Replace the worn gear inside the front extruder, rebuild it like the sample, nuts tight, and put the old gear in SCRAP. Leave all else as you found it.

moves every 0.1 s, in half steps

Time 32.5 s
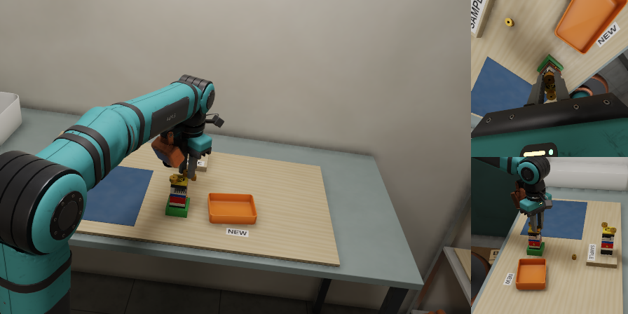C532 R493677502500600500578500438020

R499498498500500500510
hold
hold
hold
R499496498500508500500
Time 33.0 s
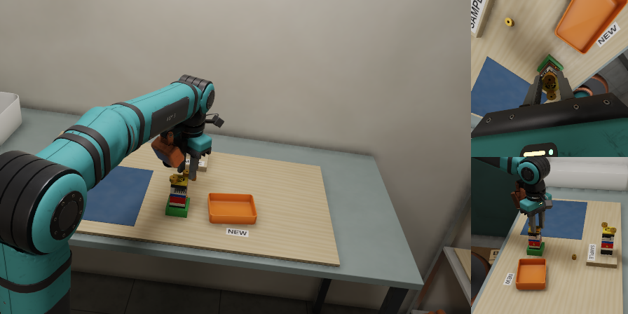C532 R493677502500600500578500438030

R499496498500546500500
R499498498500592500500
R500498497500628500500
R500498497500644500500
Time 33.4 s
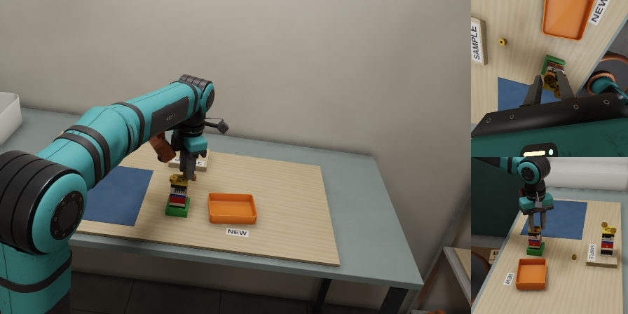C532 R493677502500600500540500408030

R499498497500648500500
R499498497500650500500
R500498498502650500500
R500498498502650500500
